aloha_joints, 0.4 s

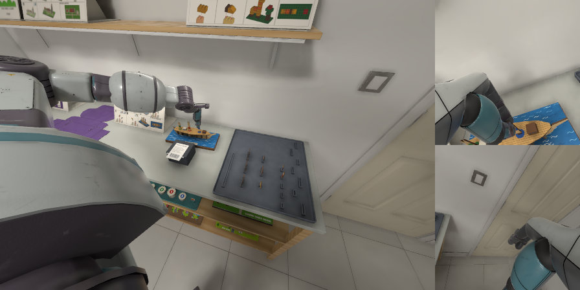R joints 109 56 -51 119 -108 102 -127, 648 -246 496, 0 0 -100, 100 0 0, 119, tips 21 -14 152, 30 130 154, 6 130 155. L joints 82 95 -77 113 45 -59 83, 570 662 131, 4 0 -100, -69 -72 -3, 0, tips 21 -45 154, 25 -63 155, 9 -55 80. Torso joints 474. Base. Head 48 44. Camera 174 60 640, 49 53 -69, 74 -68 0
[1.426, 1.665, -1.344, 1.967, 0.782, -1.023, 1.445, 0.00, 0.021, -0.045, 0.154, 0.025, -0.063, 0.155, 0.009, -0.055, 0.080, 1.899, 0.980, -0.887, 2.074, -1.888, 1.786, -2.217, 1.00, 0.021, -0.014, 0.152, 0.030, 0.130, 0.154, 0.006, 0.130, 0.155, 0.474, 0.000, 0.000, 0.000, 0.829, 0.767]

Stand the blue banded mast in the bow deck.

[1.418, 1.661, -1.351, 1.965, 0.769, -1.015, 1.458, 0.00, 0.023, -0.054, 0.151, 0.026, -0.058, 0.153, 0.009, -0.055, 0.081, 1.899, 0.979, -0.887, 2.074, -1.888, 1.787, -2.217, 1.00, 0.021, -0.014, 0.152, 0.030, 0.130, 0.154, 0.006, 0.130, 0.155, 0.474, 0.000, 0.000, 0.000, 0.829, 0.767]
